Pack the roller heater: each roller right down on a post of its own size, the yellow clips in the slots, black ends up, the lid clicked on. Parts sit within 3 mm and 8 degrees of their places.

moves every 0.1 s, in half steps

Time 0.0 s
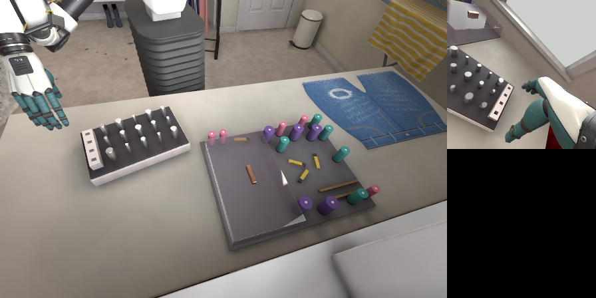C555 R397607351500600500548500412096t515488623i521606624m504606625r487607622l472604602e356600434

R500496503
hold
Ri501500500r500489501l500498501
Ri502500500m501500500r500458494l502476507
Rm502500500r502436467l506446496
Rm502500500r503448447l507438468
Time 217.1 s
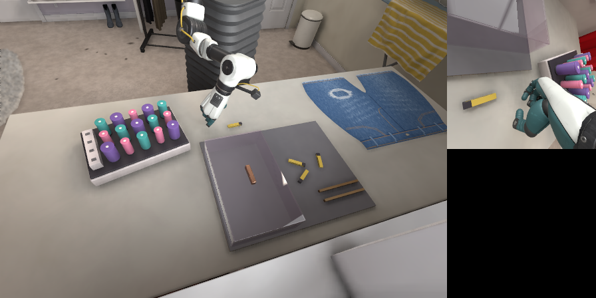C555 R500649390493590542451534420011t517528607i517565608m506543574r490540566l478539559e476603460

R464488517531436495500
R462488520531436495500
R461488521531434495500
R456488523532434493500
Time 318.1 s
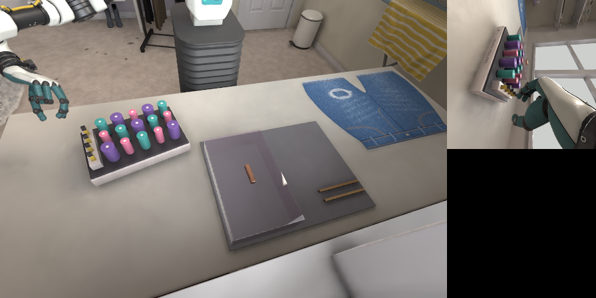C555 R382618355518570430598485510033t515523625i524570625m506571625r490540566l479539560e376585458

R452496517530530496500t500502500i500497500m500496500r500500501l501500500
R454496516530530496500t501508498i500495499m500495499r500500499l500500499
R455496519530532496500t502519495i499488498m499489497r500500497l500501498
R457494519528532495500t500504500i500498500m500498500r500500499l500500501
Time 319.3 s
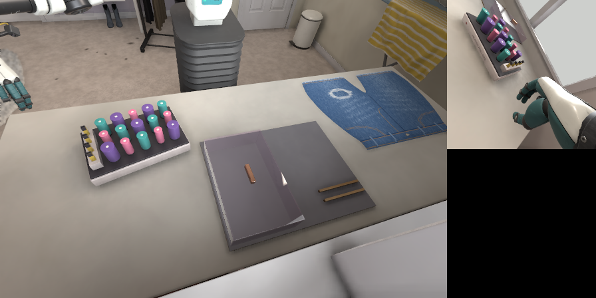C555 R354619366498597476580488442027t515526625i523568625m506568625r490540566l478539559e375579458

R464498527525534495500
R464498527525534495500
R464500527524534494500
R469504524522530493500
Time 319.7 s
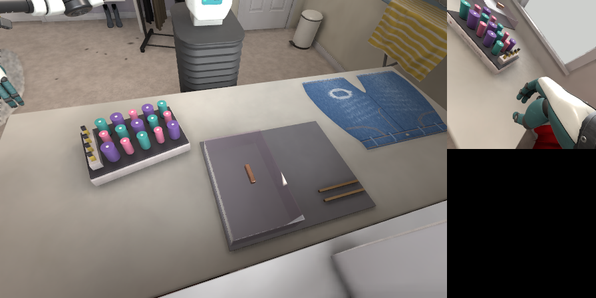C555 R348620371498600491567494426027t515526625i523568625m506568625r490540566l478539559e376580456

R477512520517524496500
R489518516513516498500
R495514512
hold
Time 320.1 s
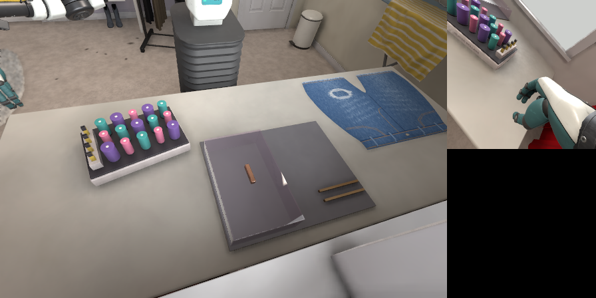C555 R344623373500600500557500418027t515526625i523568625m506568625r490540566l478539559e377581454

hold
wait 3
R505496507
R506494508
hold
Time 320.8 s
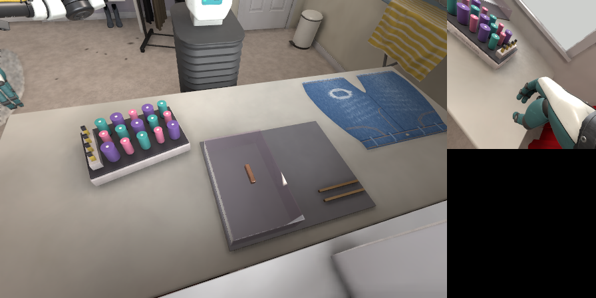C555 R344623373500600500558500418027t515526625i523568625m506568625r490540566l478539559e377581454

hold
hold
hold
B499499504
B498497512
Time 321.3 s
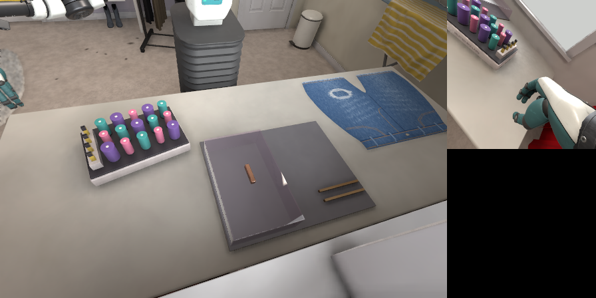C555 R345623373500600500558500418027t515526625i523568625m506568625r490540566l478539559e377581454

B496495521
B495492529
B493490538
B492488546
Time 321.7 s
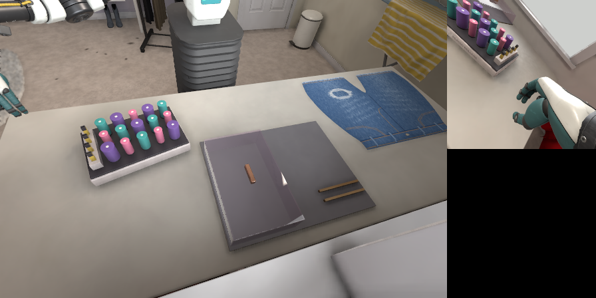C555 R353623364500600500564500423027t515526625i523568625m506568625r490540566l478539559e379581447

B490486554
B490484560
B489482566
B488480571
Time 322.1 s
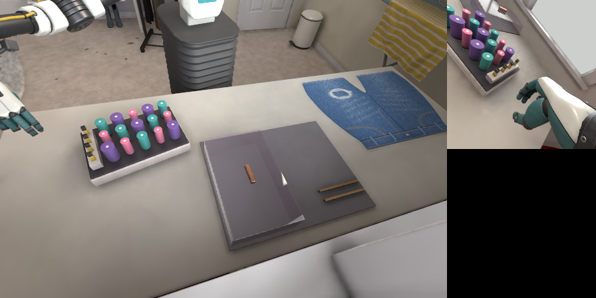C555 R373623345500600500576500435027t515526625i523568625m506568625r490540566l478539559e385581432

B487479577
B486478581
R502496507 B486478584
B486477585
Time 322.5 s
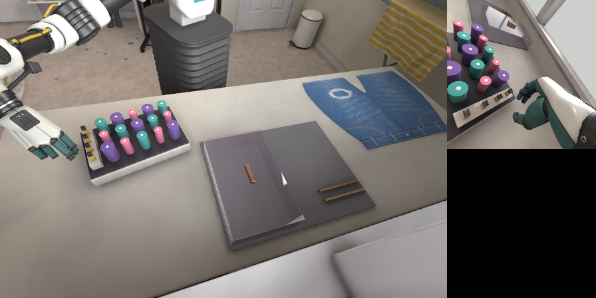C555 R405623326500600500589500454027t515526625i523568625m506568625r490540566l478539559e397581413

B486477587
B485476588
B485476588
B486477585
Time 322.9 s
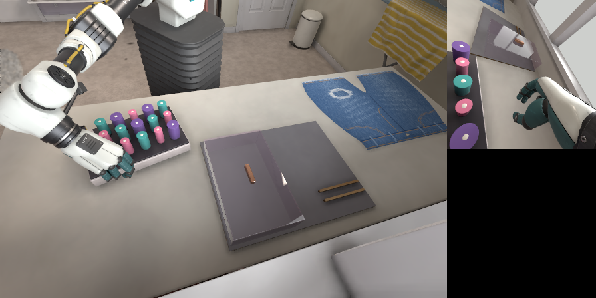C555 R444623314500600500597500477027t515526625i523568625m506568625r490540566l478539559e415581396

B486478583
B486478581
B487479577
B488481571
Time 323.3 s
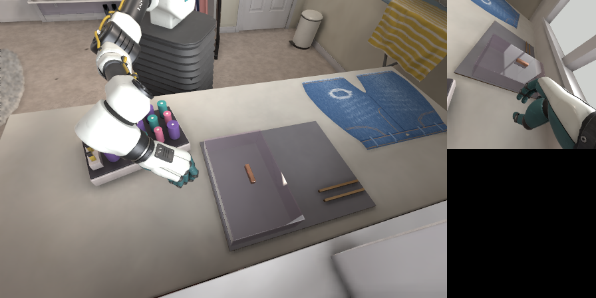C555 R482623312500600500600500500027t515526625i523568625m506568625r490540566l478539559e435581385

B489483565
B490484559
B491486552
B492488544
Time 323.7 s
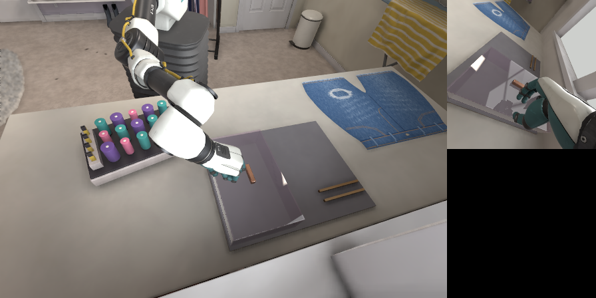C555 R510623316500600500598500518027t515526625i523568625m506568625r490540566l478539559e451581380

B493491537
B495493528
B497495519
B498497511
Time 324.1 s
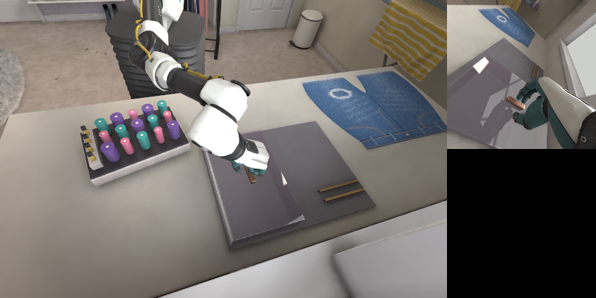C555 R524623320500600500597500526027t515526625i523568625m506568625r490540566l478539559e459581379

hold
hold
hold
hold
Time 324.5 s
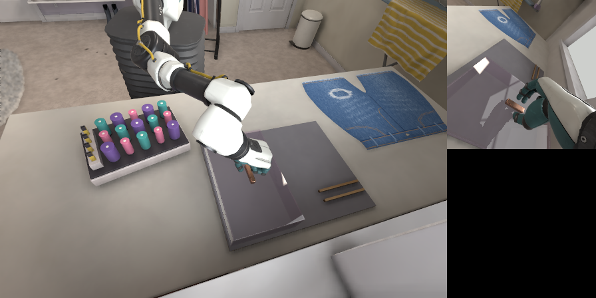C555 R525623321500600500596500527027t515526625i523568625m506568625r490540566l478539559e459581379

hold
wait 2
R496496507
R498496509
hold
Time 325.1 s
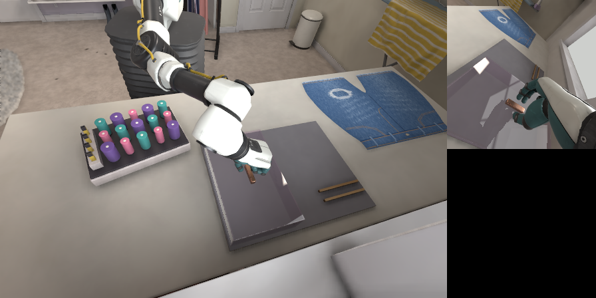C555 R525623321500600500596500527027t515526625i523568625m506568625r490540566l478539559e459581379

hold
hold
R506508500
R514520499500498500500
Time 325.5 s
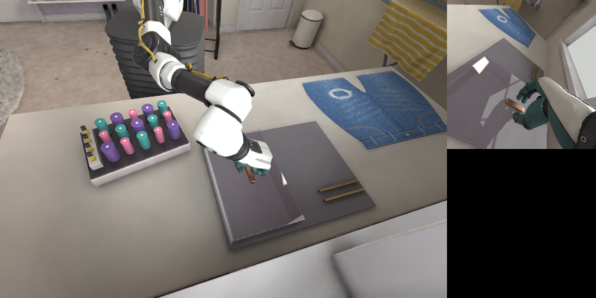C555 R526624320500600500596500526027t515526625i523568625m506568625r490540566l478539559e460581379

R517530504
R509528508
R498522506
R493516508t500507500i500495500m500495500
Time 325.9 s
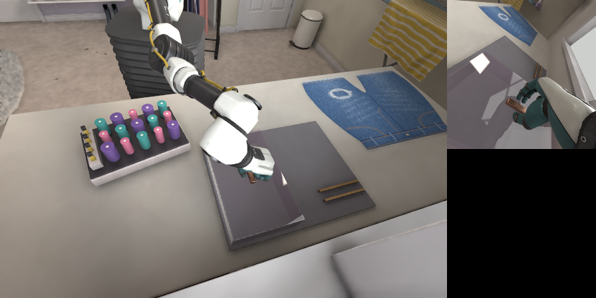C555 R528630320500600500596500528027t515526625i523568625m506568625r490540566l478539559e469583381

R496508507
R496502507i500495500m500495500
Rt500505500i500495500m500494500
Rt500505500i500495500m500495500
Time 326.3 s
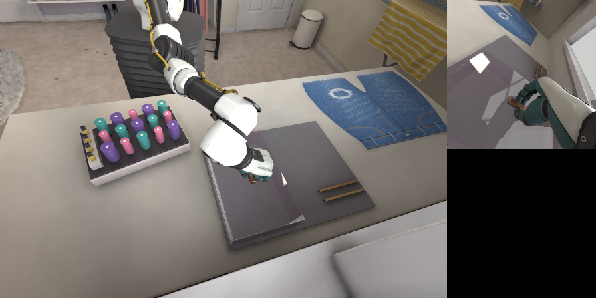C555 R528631320500600500596500528013t515533625i523562625m506561626r490540566l478539559e469584381

R495496506i500495500m500494500
Rt501506498i500498499m500497498
Rt502517494i499493497m500492496r500500498l501500498
Rt503526489i498488495m499488493r500500497
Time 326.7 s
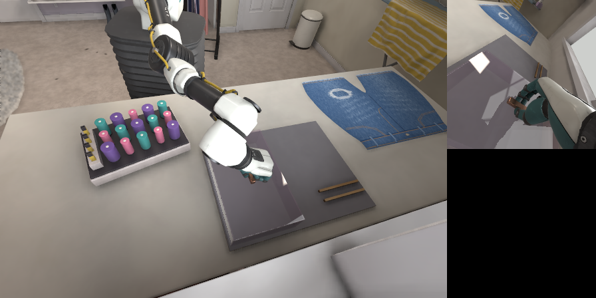C555 R528631320500600500596500528009t515536624i524560625m507560625r490540565l479539559e469583381

Rt502523490i498489496m499488494l501500497
R498486509t503524490i498488496m499487494r500500497
R499470510r500500497l501500497
R508448515498506499500t503525489i498488495
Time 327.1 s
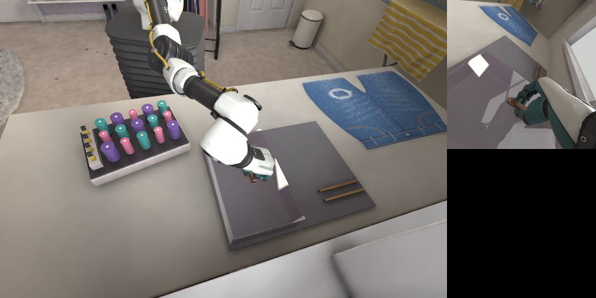C555 R528629320500600500596500527008t515536624i524560625m506559625r490540561l479539555e468583381

R523434528498516499500r500500497l500500498
R536426544500522500500t502523490i498489496m499488494l500500498
R550426561500528500500
R563424575500534500500r500501498l500501498
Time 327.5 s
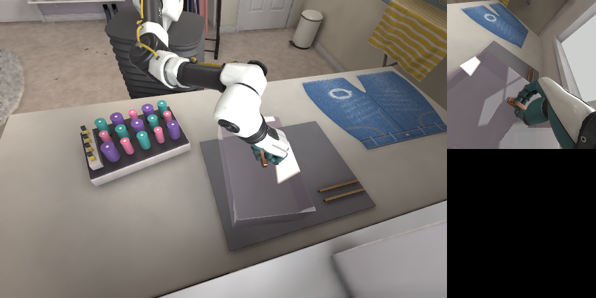C555 R536617328499600499599501513008t515536624i523560625m506560625r490540559l479539553e458582379

R566428588501536498500
R565428593501534498500
R560434596501532498500r499501499l500501499
R556442595501530498500
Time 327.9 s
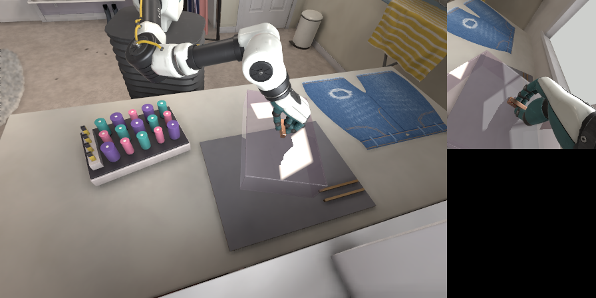C555 R549605345499600500600501491008t515536624i523560625m506560625r490541557l478541552e456582378

R540462576500524497500
R526482556500518500500r500501499l500501499
R511496530500510500500
hold
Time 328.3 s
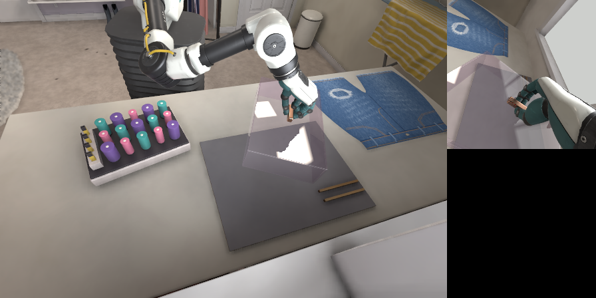C555 R554602354500600500598500480008t515536624i523560625m506559625r490542556l478542551e462589381

hold
hold
R497494503
hold
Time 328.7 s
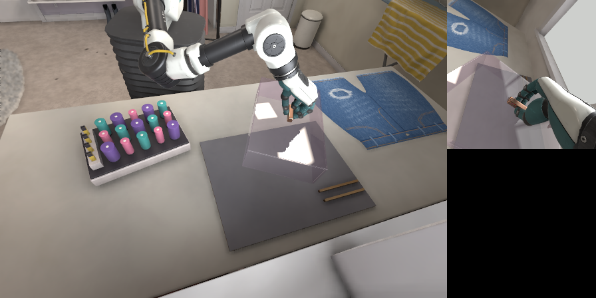C555 R554602354500600500598500480008t515536624i523560625m506559625r490542556l478542551e462589381

hold
R499494502
R500494500
hold
hold
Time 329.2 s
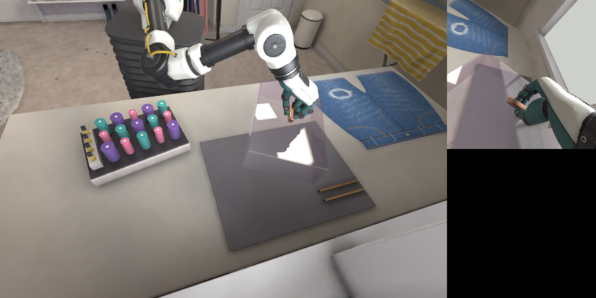C555 R555602354500600500598500480008t515536624i523560625m506559625r490542556l478542551e463589382

hold
hold
B500502496
B501505487
R496494505 B503510475
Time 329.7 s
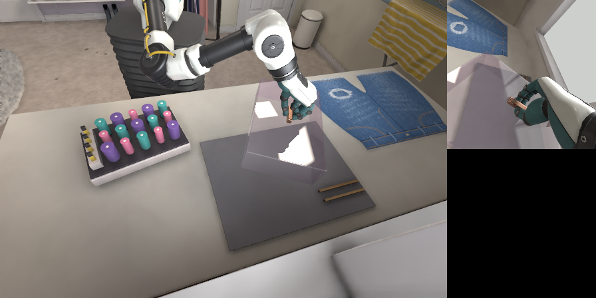C555 R553602353500600500598500479008t515536624i523560625m506560625r490542556l478542551e461589382

B504515463
B505520453
B507523444
B508526436
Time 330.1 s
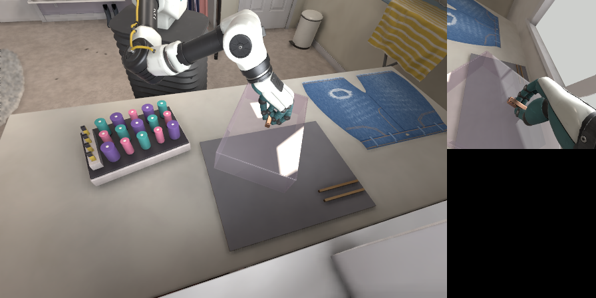C555 R535602347500600500594500467008t515536624i523560625m506559625r490542556l478542551e448589387

B509529429
B509531423
B510532419
B511534416
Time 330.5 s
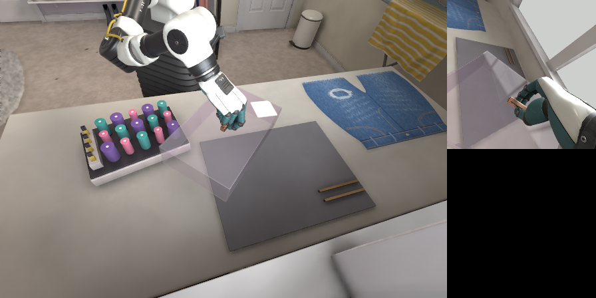C555 R504602342500600500585500447008t515536624i523560625m506559625r490542556l478542551e428589399

B511534415
B511533417
B510532419
B510532422
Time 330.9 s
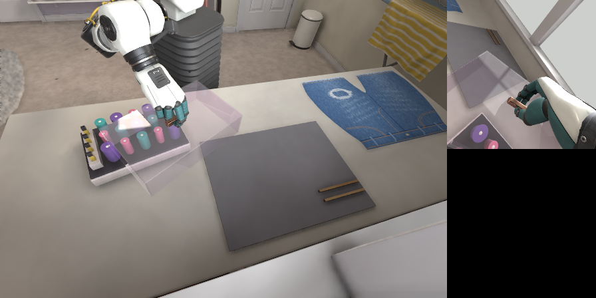C555 R470602344500600500570500429008t515536624i523560625m506559625r490542556l478542551e409589418

B509530428
B508526435
B506523442
B505519451
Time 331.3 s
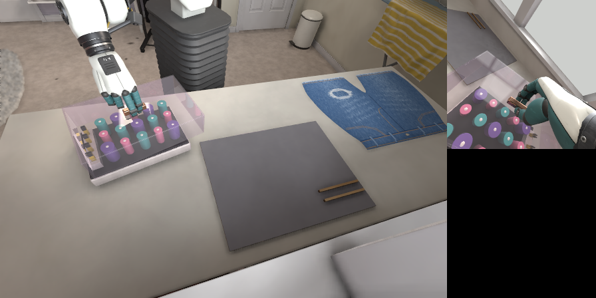C555 R443602351500600500555500417008t515536624i523560625m506559625r490542556l478542551e397589436

B504515463
B503511473
B502507484
hold
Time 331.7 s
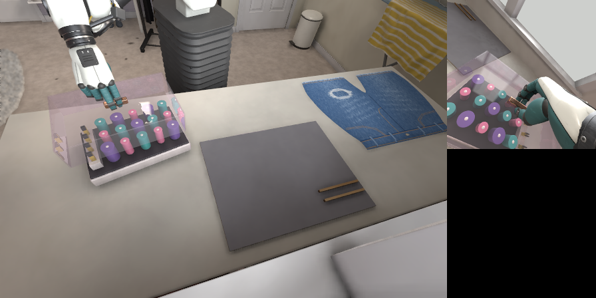C555 R432602356500600500548500412008t515536624i523560625m506559625r490542556l478542551e393589444

hold
Rt501522491i498488495r500501500
hold
hold
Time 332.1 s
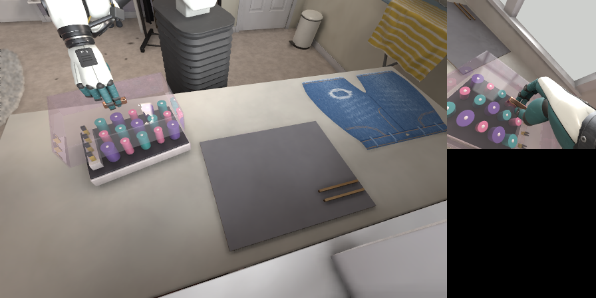C555 R431602356500600500548500412008t515536624i523560625m506559625r490543556l478542551e393589444

hold
Rt502523491m499487494
hold
hold
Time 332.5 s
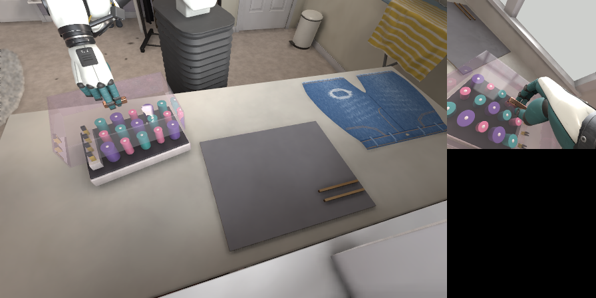C555 R432602356500600500548500412008t515536624i523559625m506559625r490543556l478542551e393589444

hold
hold
hold
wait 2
R499494504
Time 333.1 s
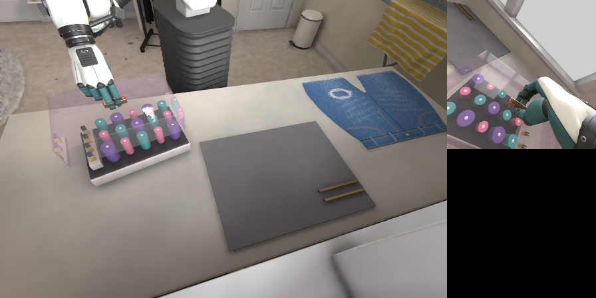C555 R432602356500600500548500412008t515536624i523559625m506559625r490543556l478542551e393589444

hold
hold
hold
R507510504500498500500t502522491i499489496m500489494
R516530503501498498500t501521492i499490497m500489495
